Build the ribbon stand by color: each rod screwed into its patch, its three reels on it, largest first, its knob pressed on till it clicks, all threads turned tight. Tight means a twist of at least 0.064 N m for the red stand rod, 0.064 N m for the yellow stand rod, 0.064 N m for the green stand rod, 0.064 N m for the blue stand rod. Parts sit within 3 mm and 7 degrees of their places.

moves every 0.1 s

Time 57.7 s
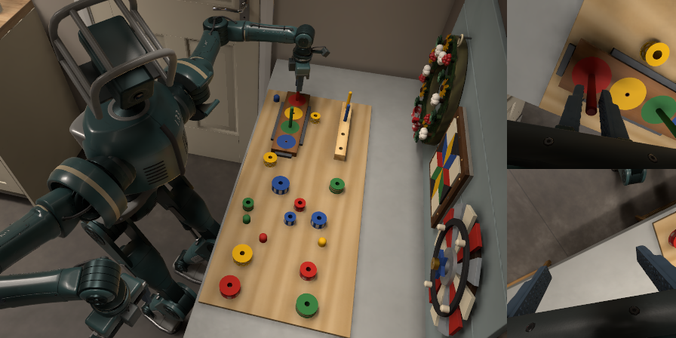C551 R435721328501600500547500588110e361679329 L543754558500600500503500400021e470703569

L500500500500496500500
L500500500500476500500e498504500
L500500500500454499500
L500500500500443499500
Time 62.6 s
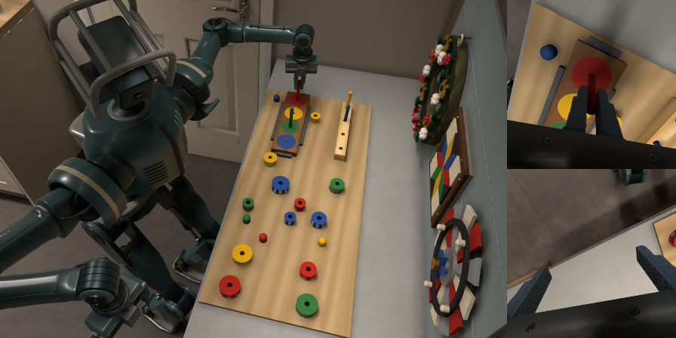C551 R435721328501600500547500588110e361679329 L543754558500600500600500498011e469704569

L500503500500560500500e500499500
L500503500500560500500
L500503500500560500500e500500500
L500502500500561501500
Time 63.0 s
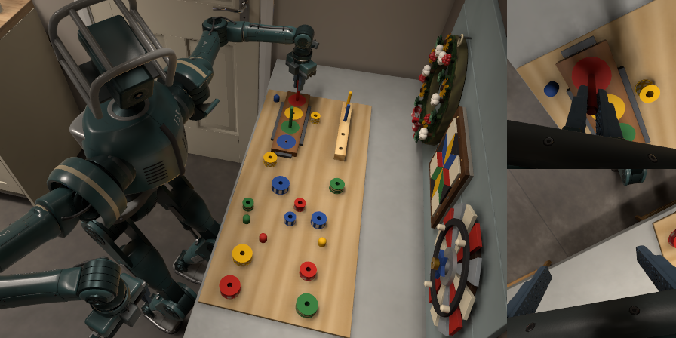C551 R435721328501600500547500588110e361679329 L543754558501600500563499423011e469704569

L500502500500556501500
L501502500500536500500e500501500
hold
hold
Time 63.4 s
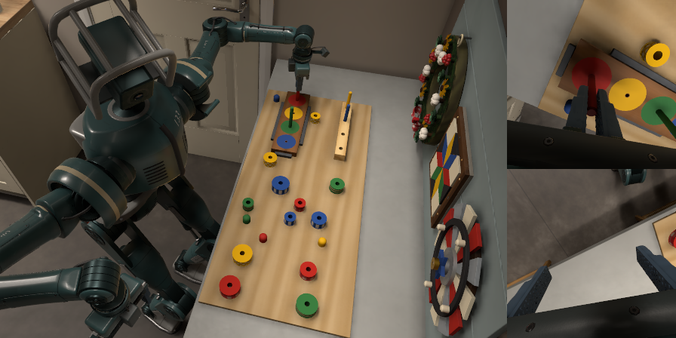C551 R435721328501600500547500588110e361679329 L543755558500600500504500400011e469704569

hold
L500502500500500500515
hold
hold
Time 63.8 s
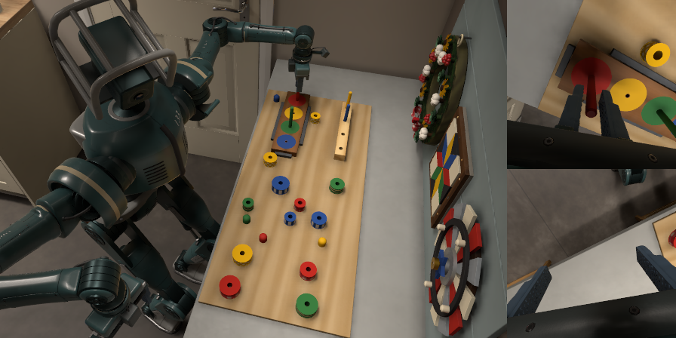C551 R435721328501600500547500588110e361679329 L543755558500600500503500400021e469704569

hold
L500496500
L500489500
L500480500
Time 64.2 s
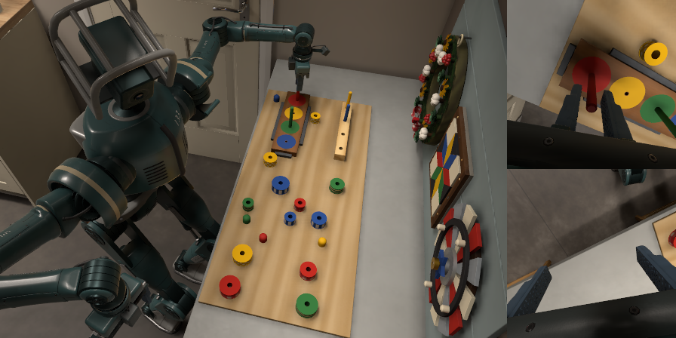C551 R435721328501600500547500588110e361679329 L543752558501600500503500400026e469704569

L501472499
L507472495500493500504
L516478489500480500500
L523486484500467500500
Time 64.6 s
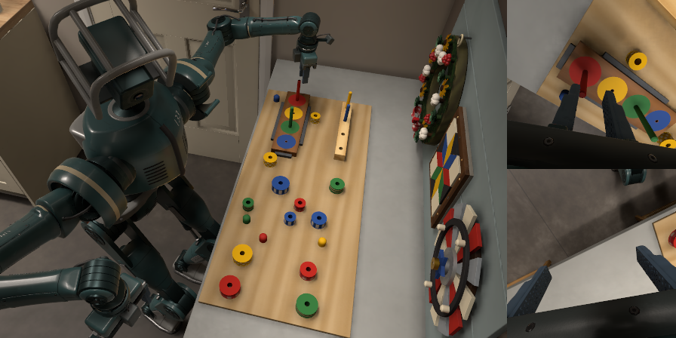C551 R435721328501600500547500588110e361679329 L548741555501600500523499403030e474702568

L525492482500455500500
L525496481500449500500
L525498481501447500500
L526499481501446500500
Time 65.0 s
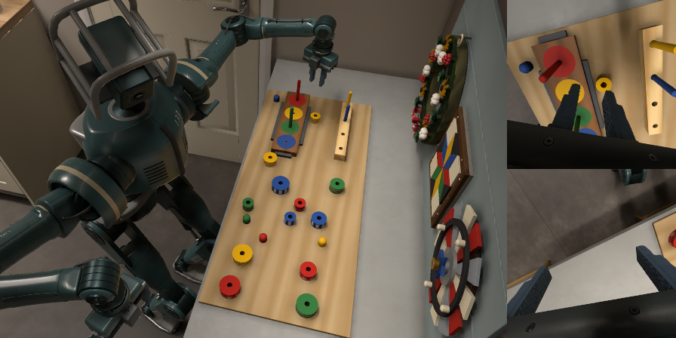C551 R435721328501600500547500588110e361679329 L557740548500600500577500436030e486700564

L526500482500447500500
L526500481500446499500
L525501481500446499500
L526502481500446499500
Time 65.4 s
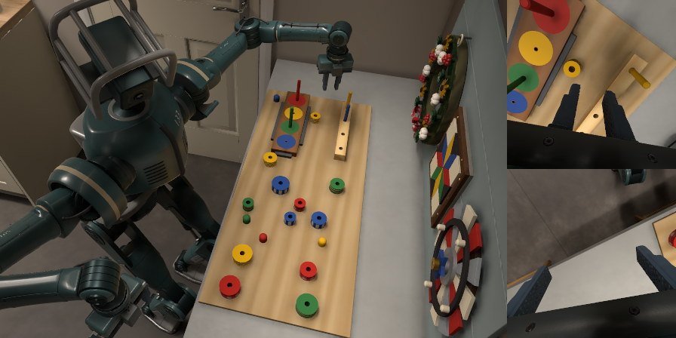C551 R435721328501600500547500588110e361679329 L568740540500600500600500510030e497698559

L525502482500447500500e524496482
Re500499500 L525502482501448500500e524493482
L526502482501449499500
L523502484500460499500
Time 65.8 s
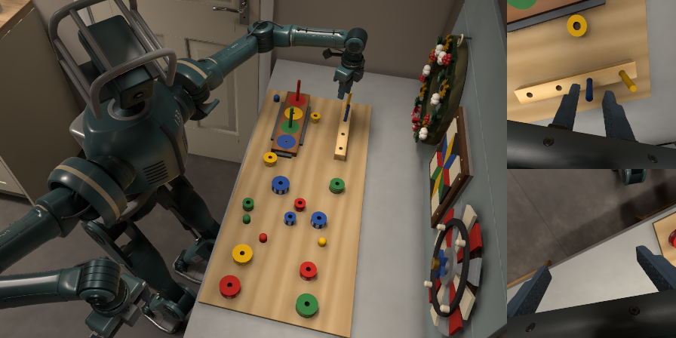C551 R435721328501600500547500588110e361679329 L581741531500600500559500581030e508696551

L518503487500477499500
L512502491500490499500
hold
hold
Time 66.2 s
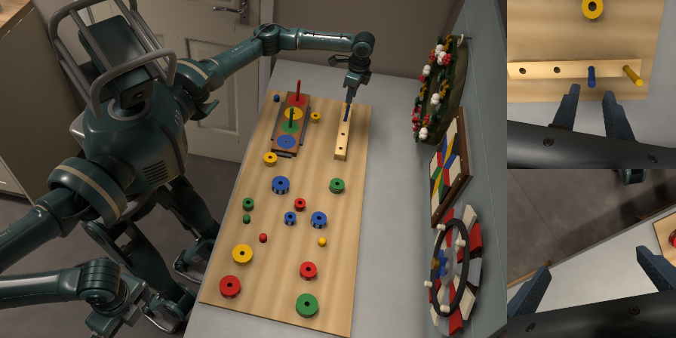C551 R435721328501600500547500588110e361679329 L585741528500600500547500588030e512695546

hold
hold
L500508500
L500517500
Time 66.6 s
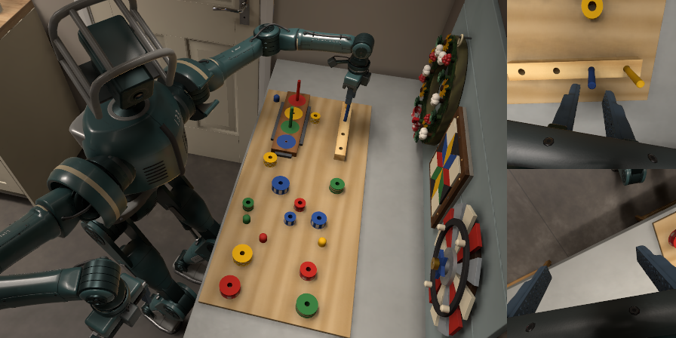C551 R435721328501600500547500588110e361679329 L585744528500600500547500588030e512696546

L500526500
L500531500
L500527501
L500520501
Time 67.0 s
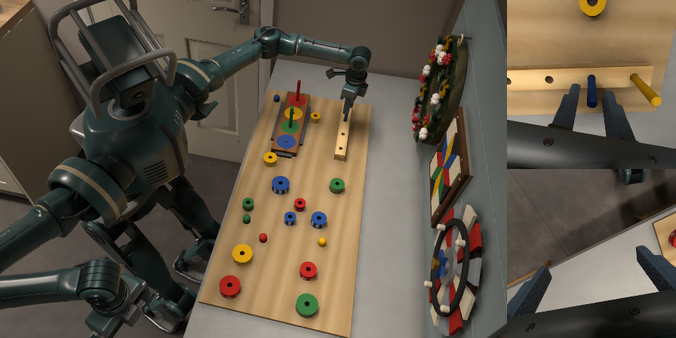C551 R435721328501600500547500588110e361679329 L585755528500600500547500588030e512698547

L499511500
hold
L500500500
hold
L500500500500500500470
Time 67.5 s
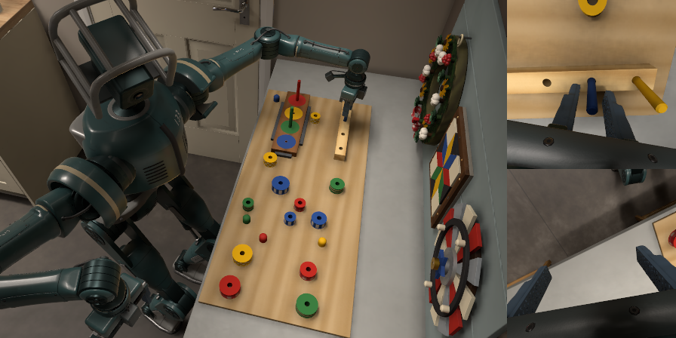C551 R435721328501600500547500588110e361679329 L585757528500600500547500588030e512699547

L500500500
hold
hold
hold
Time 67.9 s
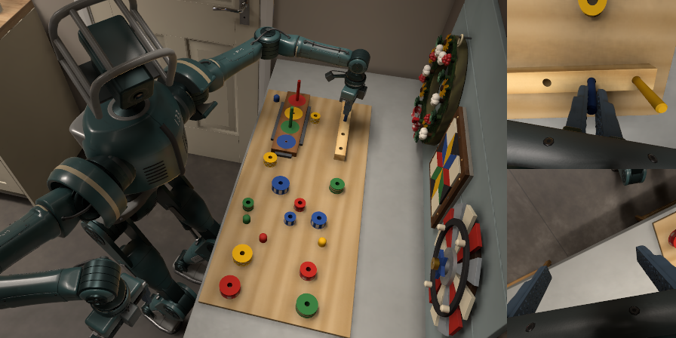C551 R435721328501600500547500588110e361679329 L585757528500600500547500588011e512699547

hold
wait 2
L500492500
L500483500
L500474500
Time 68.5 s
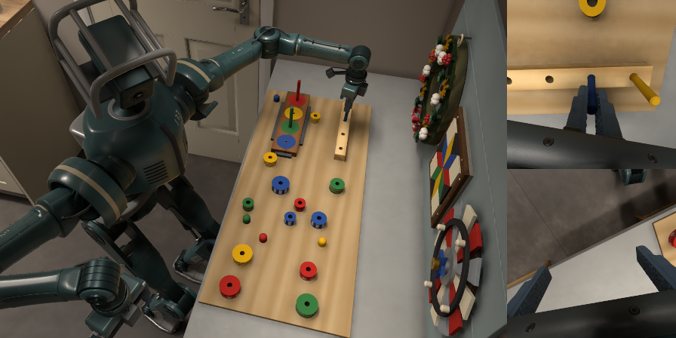C551 R435721328501600500547500588110e361679329 L585753528501600500547500588011e512698547

L497469498500499501500
L486473494500491501500
L474481488500480500500
L466490485500466500500
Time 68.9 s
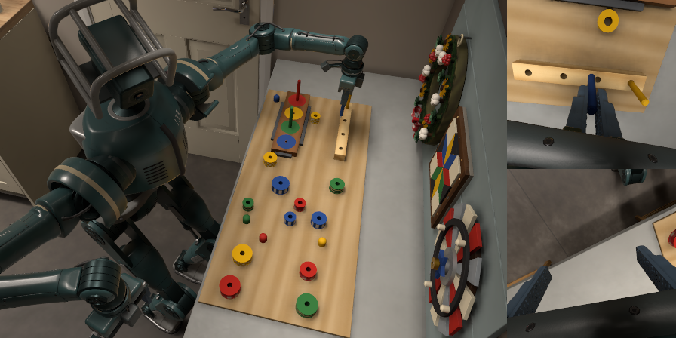C551 R435721328501600500547500588110e361679329 L579743525500600500534500594011e509697550

L461496483500454500500
L459501482500447500500
L458503481499445500500
L458505481499444500500
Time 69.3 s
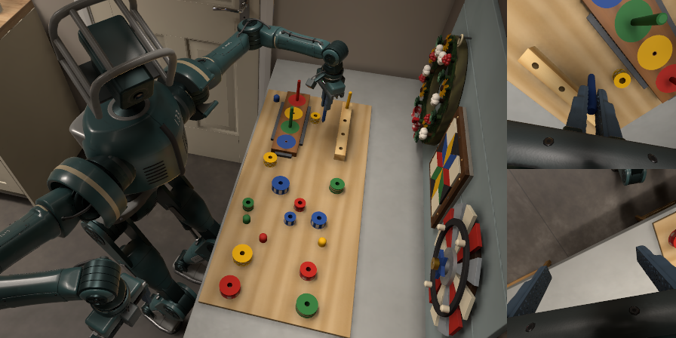C551 R435721328501600500547500588110e361679329 L560742517501600500453500589011e499698557

L457507481499444501500
L458509481499445501500e482504510
Re500503499 L458510481499445500500e483506509
L459510482500447500500
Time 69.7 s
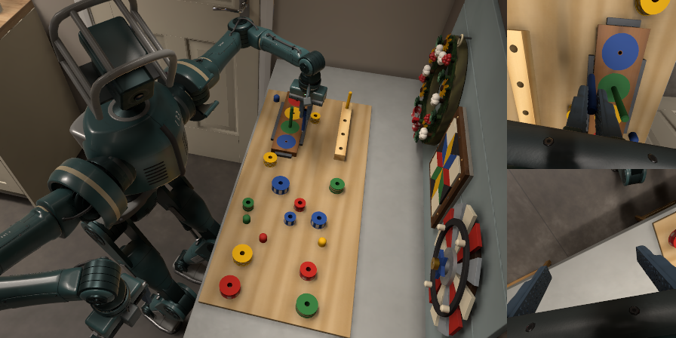C551 R435721328501600500547500588110e361680329 L544745510500600500407500537011e491699562

L462510483500452500500
L470510487499468501500
L479507490499484501500
L489504495
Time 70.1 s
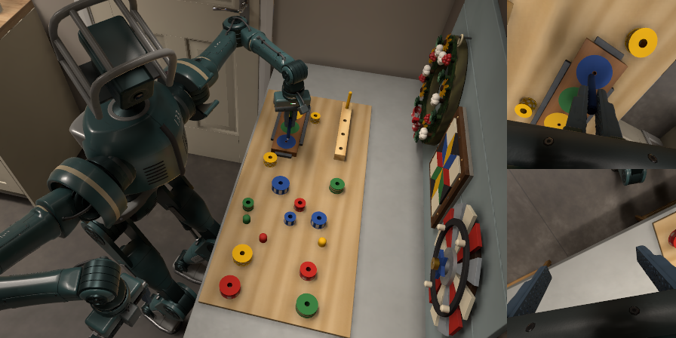C551 R435721328501600500547500588110e361680329 L531749504500600500401500488011e487700564

hold
L500500500500500500500
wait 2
L499501500
L499503501
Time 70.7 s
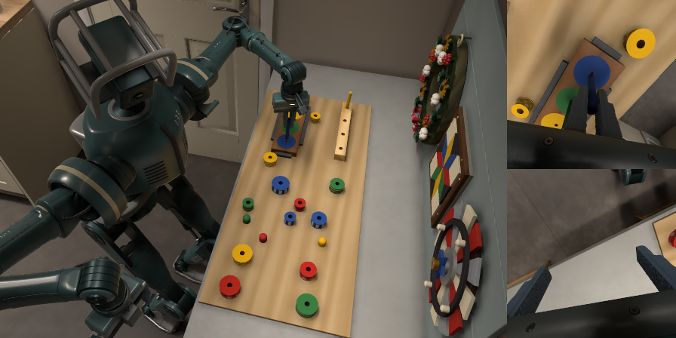C551 R435721328501600500547500588110e361680329 L530750504500600500401500488011e486700564

L499504501
L500504501
L500504500
L500503500
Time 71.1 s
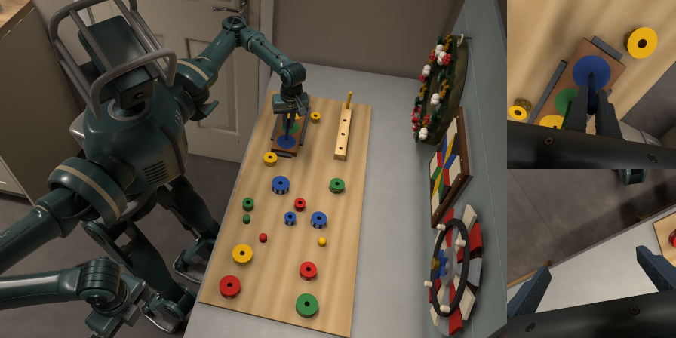C551 R435721328501600500547500588110e361680329 L530751504500600500401500488011e486700564

L500503500
L500503500
L500504500
L500503500
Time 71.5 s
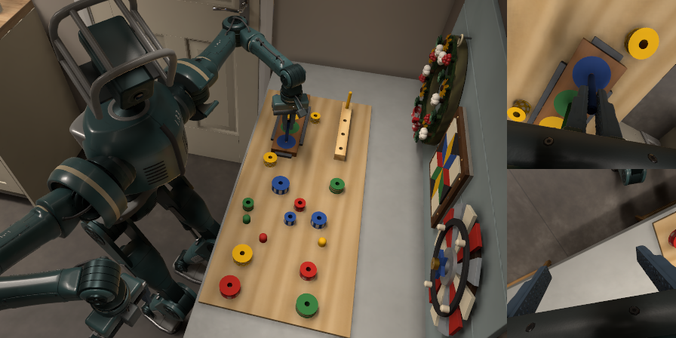C551 R435721328501600500547500588110e361680329 L530753504500600500401500488011e486700564

L500502500
hold
hold
hold
L500501500500523500500
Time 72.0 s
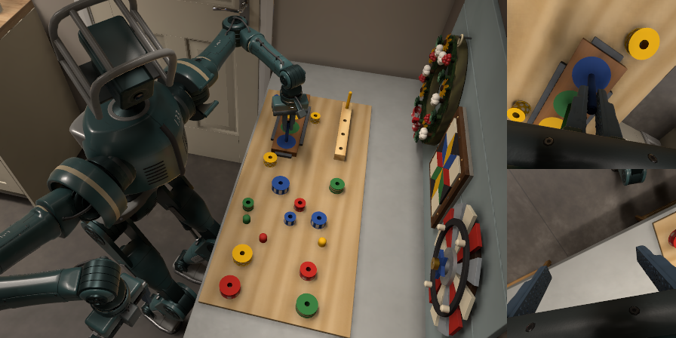C551 R435721328501600500547500588110e361680329 L530753504500600500401500488011e486700564

L500501500500547500500
L500502500500557501500
L500502501500559501500e499502500
Re499497501 L500502501500560500500
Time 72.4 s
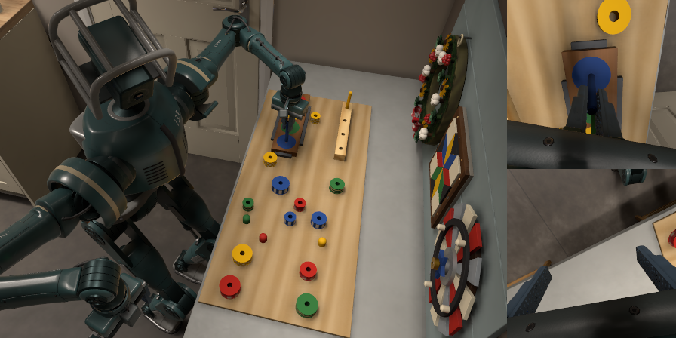C551 R435721328501600500547500588110e361680329 L530753504500600500420500560011e486699564

L500502500500558500500e499501500
L500502500500558501500
L500502500500558501500
L500502501500559501500
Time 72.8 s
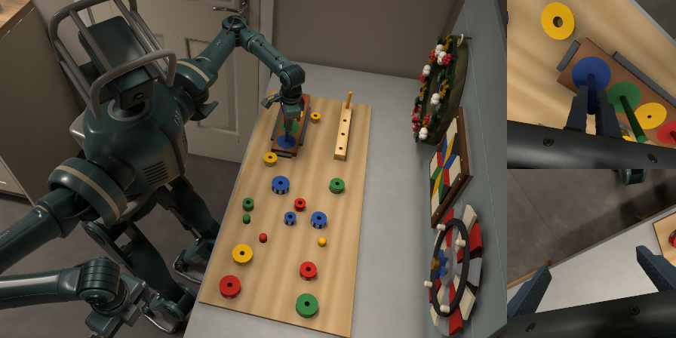C551 R435721328501600500547500588110e361679329 L530753504501600500493500600011e486699565

L500502501500560501500e500502500
Re499497501 L500502500500558501500
L500502500500558501500e500501500
L500502500500558500500
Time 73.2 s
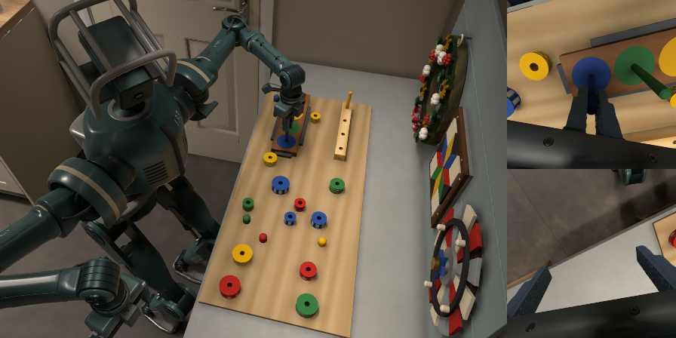C551 R435721328501600500548500588110e361679329 L530753504500600500564500577011e486699565

L500502500500558500500
L500502500500559501500
L500502500500559501500
Re500500499 L500502500500558500500e500503500
